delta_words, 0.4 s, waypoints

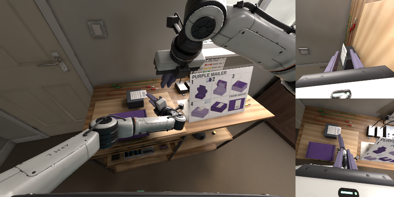R 75 261 325, -8 91 41, 98 0 19, 15. L 13 468 442, -47 29 83, 34 93 -13, 44. Base. Head 0 47. Camera 570, 0 73 68, 100 0 0

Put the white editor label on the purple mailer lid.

R right 0 L left 18 down 12 away 31 cw 1 B500500500 E500500
